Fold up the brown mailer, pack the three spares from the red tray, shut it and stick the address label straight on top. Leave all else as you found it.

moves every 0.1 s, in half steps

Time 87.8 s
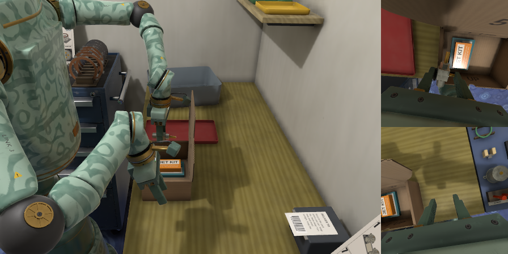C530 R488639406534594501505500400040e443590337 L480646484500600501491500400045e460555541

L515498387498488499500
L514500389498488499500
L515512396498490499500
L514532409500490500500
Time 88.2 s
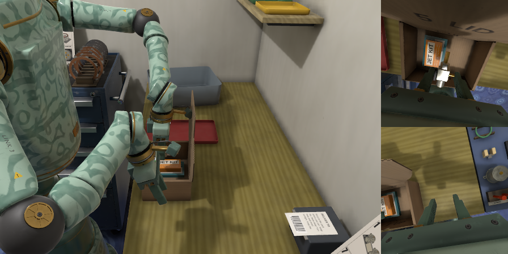C530 R488639406534594501505500400040e443590337 L483646461500600500500500400045e466558520

L512566444
L508592479499498497500
L506592501
L505572504
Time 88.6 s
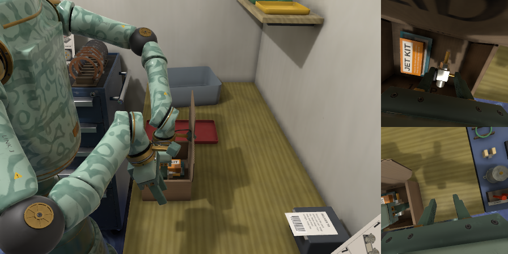C530 R488639406534594501505500400040e443590337 L485663451499600500504500400045e464571509

L503548504
L499530502500500500510
L498514504
hold
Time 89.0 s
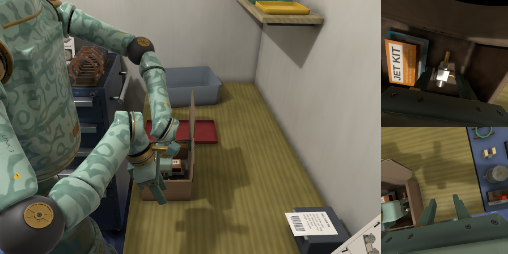C530 R488639406534594501505500400040e443590337 L485670451500600500504500400055e462576507

L499500502
hold
hold
L497472501
L497442501
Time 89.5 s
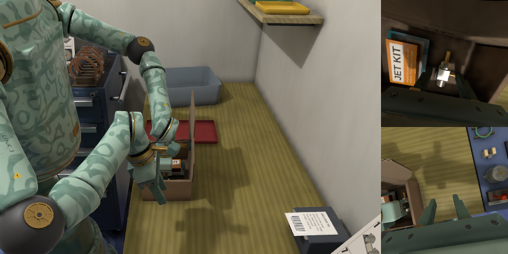C530 R488639406534594501505500400040e443590337 L485668451500600500504500400055e462575508

L497414501
L493402505501500498500e516424526
L489410530501500494500e512422544
L489434559501500489500
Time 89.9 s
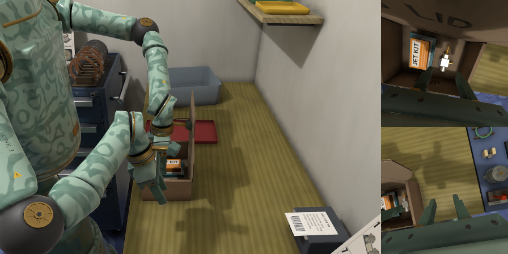C530 R488639406534594501505500400040e443590337 L484650453502600500504500400055e466561515

L485466589501500485500
L485488604502500483500
L484500610503500481500
L484502610503500481500
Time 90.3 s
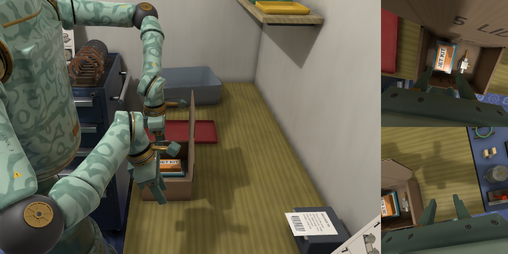C530 R488639406534594501505500400040e443590337 L482646473515599500504500400055e462554534

L482500609501500480500
L482500609501500480500
L480504608503500477500e426524606
L473510600502500472483e410546603
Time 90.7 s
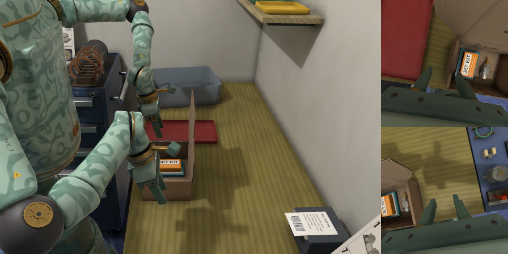C530 R488639406534594502505500400040e443590337 L478646496530595500503499400055e451555556

L457526584503500462500e398572590
L443538561503498453483e396588567
L442536541502498454500e402586545
L453528528501500462500e420566527
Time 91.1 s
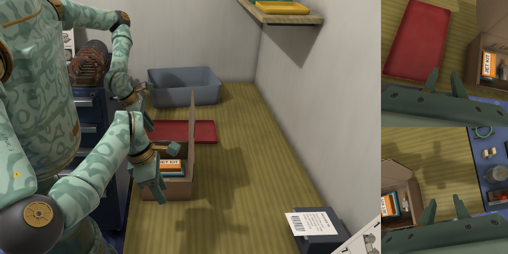C530 R487639406534594501505500400040e443590337 L468652510556583502504500400030e430571571

L472516515501500476500
hold
L500500500
hold
